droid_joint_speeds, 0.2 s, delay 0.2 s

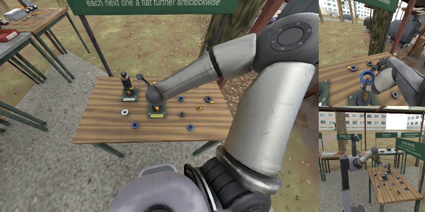R joints 141 22 39 128 62 67 2, 504 -74 217, 57 30 -77, 47 -88 0, 22, tips 13 15 104, 13 62 105, 5 37 55, -8 35 49. Torso joints 817. Base. Head -11 57. Camera 120 -15 627, 54 -10 -83, -19 -98 0

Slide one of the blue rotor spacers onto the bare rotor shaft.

[-0.28, -0.12, -0.09, -0.04, -0.26, 0.04, 0.28, 0.92, 0.000, 0.000, 0.000, 0.000, 0.000, 0.000, 0.000, 0.000, 0.000, 0.000, 0.000, 0.000, 0.000, 0.000, 0.000, 0.00, 0.00, 0.00]
